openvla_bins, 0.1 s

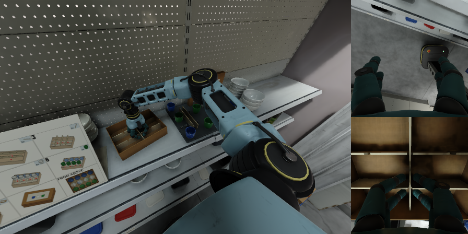R -194 91 637, 0 72 69, 77 -44 46, 12, tips 18 -15 131, 19 14 131, -19 15 131, -19 -14 131. L -521 416 170, 0 73 69, 74 -46 49, 112, tips 19 66 131, 19 -66 131, -19 -66 131, -19 66 131. Base. Head -42 43. Camera 544, 0 -73 -69

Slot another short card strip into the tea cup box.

128 122 122 128 128 128 28 128 128 128 128 128 128 128 128 128 128 128 128 128 128 128 128 128 128 255 128 128 128 128 128 128 128 128 128 128 128 128 128 128 128 128 128
